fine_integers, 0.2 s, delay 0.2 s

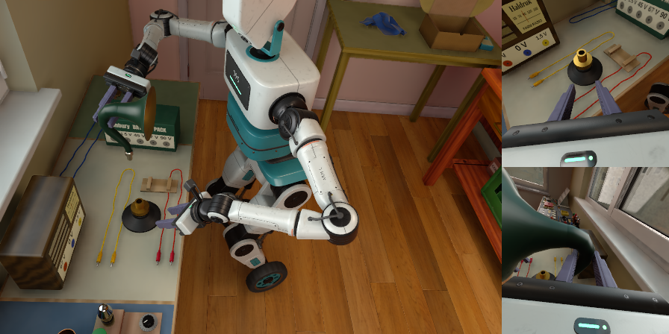R 549 4 300, 63 72 -30, 77 -62 14, 34. L 436 234 77, 45 -54 -71, -77 -64 0, 48. Base. Camera 552 933 1081, -32 -60 -73, -92 37 11
54870,425,30027,-19745,-10740,-15464,3422,43553,23370,7704,23857,-11174,9900,4768,0,0,0

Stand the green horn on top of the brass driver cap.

55361,9750,27266,-19683,-10798,-15402,2399,43505,23373,7720,23842,-11172,9903,4768,-3,6,-1
